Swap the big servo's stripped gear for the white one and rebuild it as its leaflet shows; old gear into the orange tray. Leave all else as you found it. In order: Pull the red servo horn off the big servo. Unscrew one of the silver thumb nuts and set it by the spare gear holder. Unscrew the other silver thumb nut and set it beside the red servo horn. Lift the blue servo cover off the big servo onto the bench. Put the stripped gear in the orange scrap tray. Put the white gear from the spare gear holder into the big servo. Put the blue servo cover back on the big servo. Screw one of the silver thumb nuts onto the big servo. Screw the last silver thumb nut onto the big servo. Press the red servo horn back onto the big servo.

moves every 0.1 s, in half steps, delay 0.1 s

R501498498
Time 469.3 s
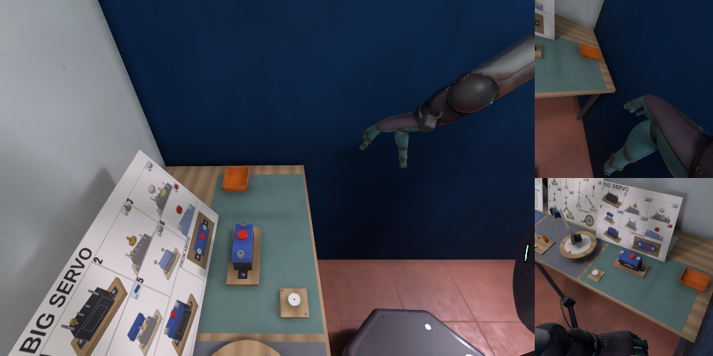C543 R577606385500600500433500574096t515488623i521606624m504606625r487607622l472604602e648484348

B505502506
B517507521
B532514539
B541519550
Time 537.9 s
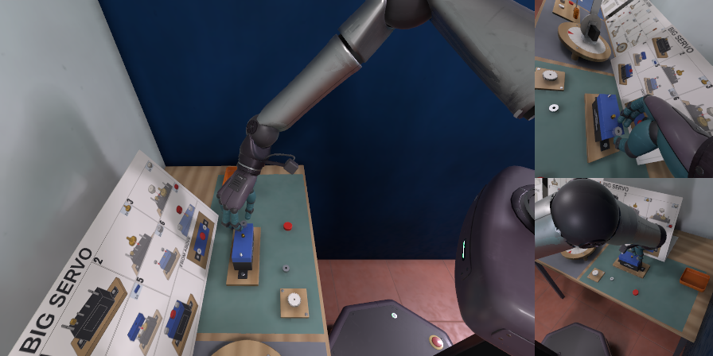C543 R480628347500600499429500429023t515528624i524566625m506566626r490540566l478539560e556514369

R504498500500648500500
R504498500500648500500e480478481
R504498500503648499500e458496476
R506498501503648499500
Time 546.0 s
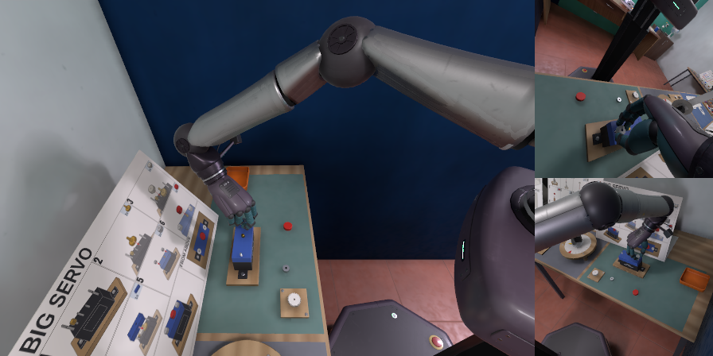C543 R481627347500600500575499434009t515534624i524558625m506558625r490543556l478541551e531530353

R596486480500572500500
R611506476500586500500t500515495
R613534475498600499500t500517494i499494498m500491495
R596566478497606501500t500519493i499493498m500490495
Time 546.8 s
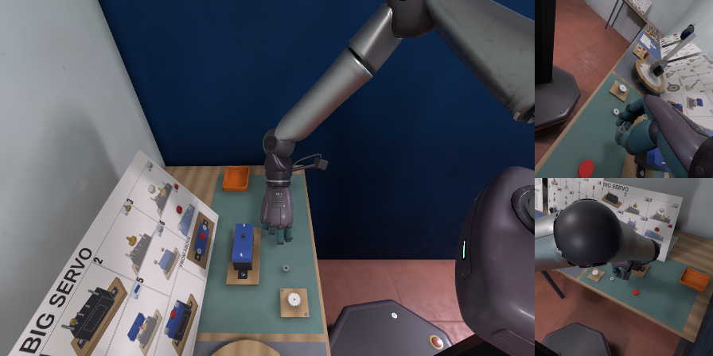C543 R507639341500600499488499401009t515534624i524558625m506558625r490543556l478541551e562519373

R503552499500530500500
R503532499
Rt500512496i499496499m499492496
hold
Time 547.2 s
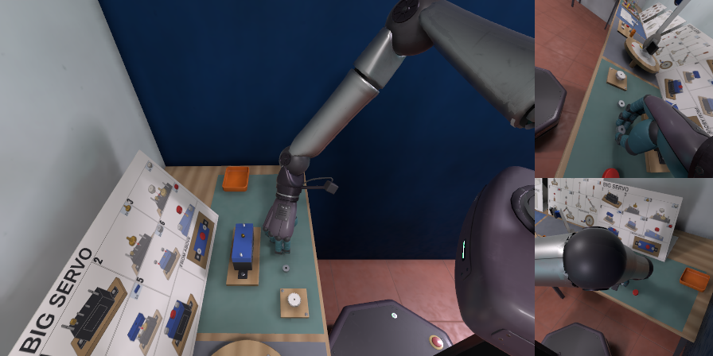C543 R508649341500600499465499406009t514534624i524558625m507559625r490543556l478541551e565527376

Rt500513496m499491496
Rt500515495i498494498m499490496
Rt501517494m499489495
Rt501514495i499495498m500491496
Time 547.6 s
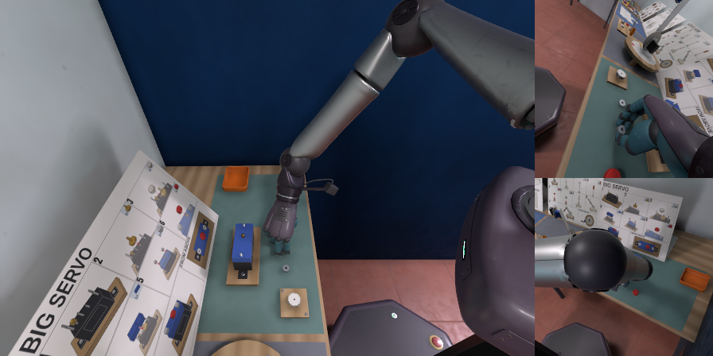C543 R508650341500600499465499406009t514534624i524558625m506559625r490543556l478541551e565527376

Rt500505499i500498500m500497499
Rt500499500i501501500m501501500
Rt500496500i500503500m500503500
Rt500495500i500506500m500505500
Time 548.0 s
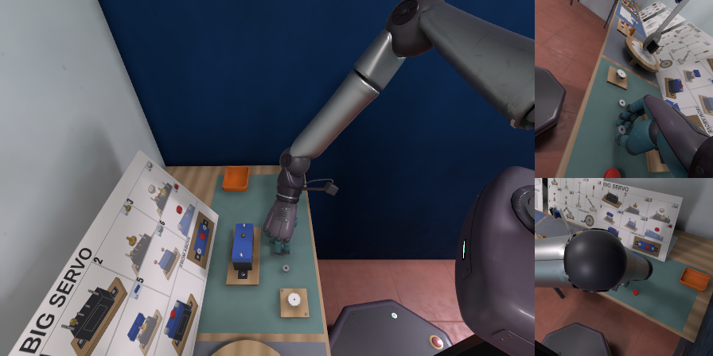C543 R508650341500600499465499406011t514533624i524558625m506559626r490543556l478541551e565527376

R502502501t500482500i501519500m500518500r500498504l500500503
Rt501471500i501529499m500528499r500499503l500499503
Rt501470499i500529498m500528498r500498507l501498506
Rt501476498i498517498m500521497r500500504l500499503
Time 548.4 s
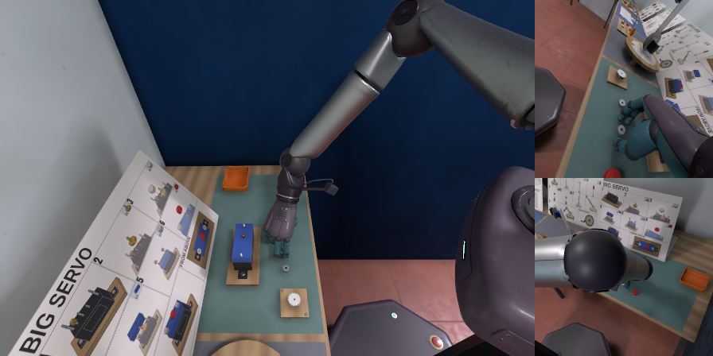C543 R508650341500600499465499406041t515520624i525576625m506575625r490542559l478541553e565527376

Rt501486498i498500500m500502500r500500504
Rt502497500i499493502m500493502r500500502l500500502
Rt500509501i500492501m500490502r500500502
Rt499513502i500496501m500492501
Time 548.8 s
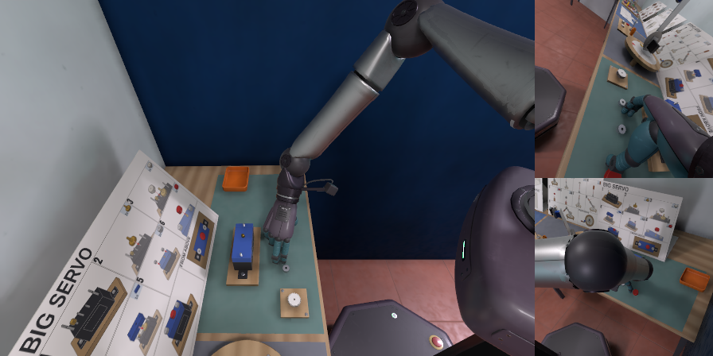C543 R508650341500600499465499406078t516496623i523588625m506591624r490541563l478540556e565527376

Rm500493500r500500501l501500502
Rr500499501
Rt499507500i500496500
Rt500515499i500493499m500496499r500500498l500500498
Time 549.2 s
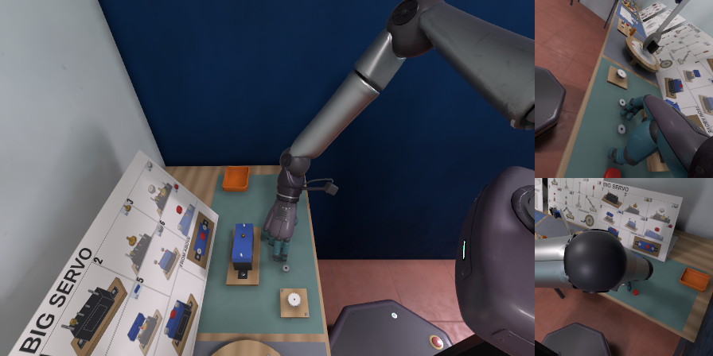C543 R508650341500600499465499406061t516507624i523584626m506582625r490541565l479539559e566527376

Rt500522498i500489499m500492499r500500497
Rt500518498i500494499m500494499l501500497
Rt499492501i500506501m500505501r500500502l500500502
R502498496t499483501i500509501r500500502l500500502
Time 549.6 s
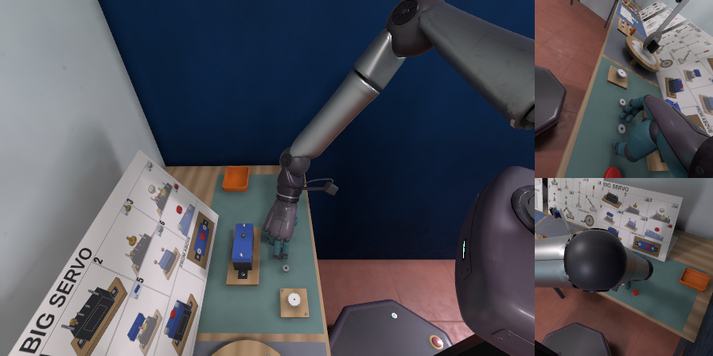C543 R508650341500600500465500406036t516524623i523575625m506575624r490541563l479540557e565527376

R501488498t499479501i500510501r500500502
R502474501499504502500t500484500i500504500r500500501l500500501
R500450500499518502500t500496500i500501500
R500432500500534500500t500504500i500499500
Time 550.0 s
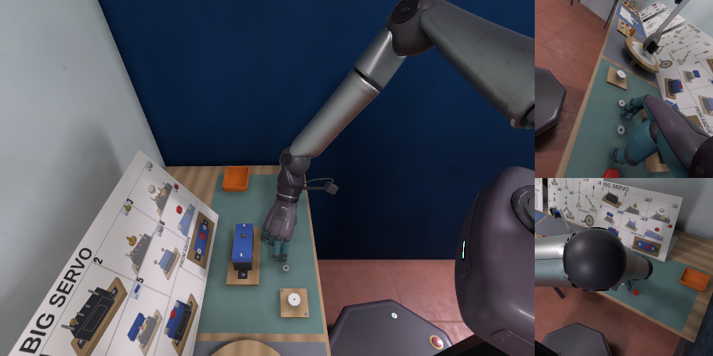C543 R508648341500600499465499406063t515505624i523585626m506583625r490541565l478539559e566526376

R496410498500552500500
R486396496500568500500t500505500
R464394493500582500500
R444406489500590500500
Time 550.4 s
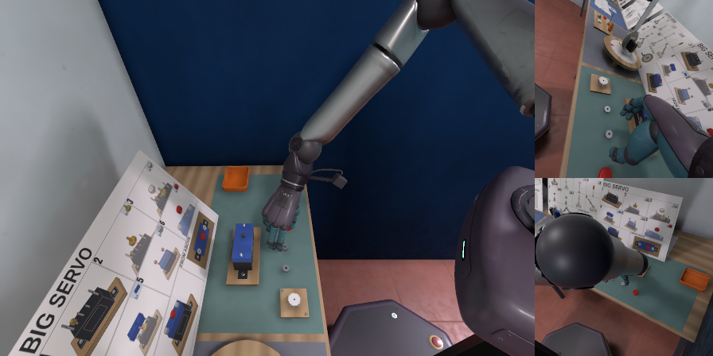C543 R507635341500600499442499419059t515509624i523584626m506583625r490541566l478539560e573513376

R416436483500588500500
R399466483500584500500
R394498483500580500500
R404522485502576501500e410522472
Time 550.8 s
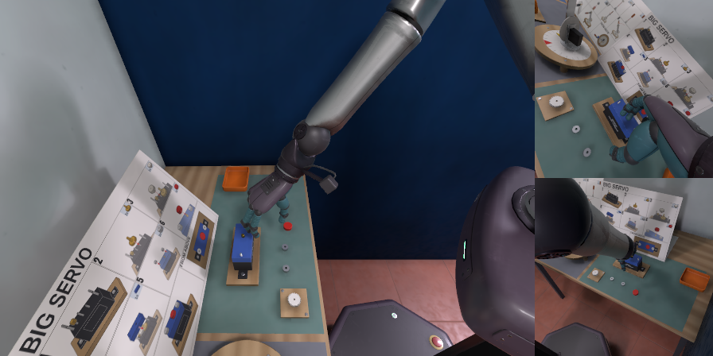C543 R495622339500600499409500458058t515510624i523584626m506583625r490541566l478539560e570501369

R434536487502564501500e429542487
R462540492502548501500e452548499
R486530496502528501500
R496516498
